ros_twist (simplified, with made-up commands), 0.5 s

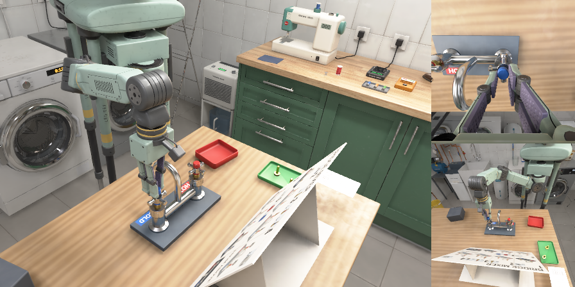R 747 -239 150, 1 -1 -100, 30 -95 1, 18. Base. Camera 1291 -498 681, -65 52 -56, 59 80 6

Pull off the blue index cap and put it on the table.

twist: {linear: {x: 0.044, y: 0.035, z: 0.032}, angular: {x: 0.00, y: 0.00, z: 0.00}}
gripper: {position: 0.000}
cmd_vel: {linear: {x: 0.000, y: 0.000}, angular: {z: 0.000}}
